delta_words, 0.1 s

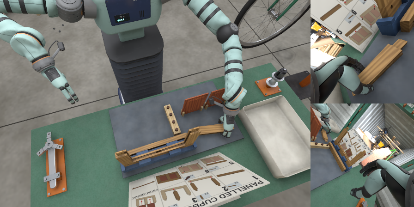R -308 550 323, 11 98 -16, 59 -19 -78, 47, tips 12 10 105, 18 69 105, 4 69 105. L 294 798 284, -1 99 14, -12 -14 98, 44, tips 13 -11 104, 18 -68 105, 4 -68 105. Base. Camera 832, -1 89 46, 100 2 0

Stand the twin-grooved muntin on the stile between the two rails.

R right 0 tipaway 0 open 1t500500500m500500500 L down 5 tipaway 0 open 1t500500500i500500500m500501500 B500500500
